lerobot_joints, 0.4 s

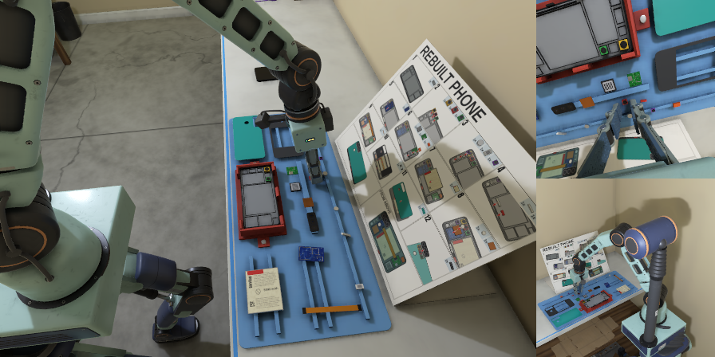R joints -31 28 -8 109 -2 33 25, 508 191 27, 20 0 -98, -1 100 0, 20. Torso joints 306. Camera 369 -263 578, 4 63 -78, 99 -11 -3
{"j1.pos": -30.6, "j2.pos": 27.6, "j3.pos": -7.6, "j4.pos": 108.9, "j5.pos": -2.3, "j6.pos": 33.1, "j7.pos": 25.5, "grip.pos": 15, "t1.pos": 305.7}

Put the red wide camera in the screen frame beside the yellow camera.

{"j1.pos": -30.5, "j2.pos": 28.3, "j3.pos": -7.5, "j4.pos": 109.1, "j5.pos": -2.3, "j6.pos": 32.1, "j7.pos": 25.4, "grip.pos": 15, "t1.pos": 305.7}
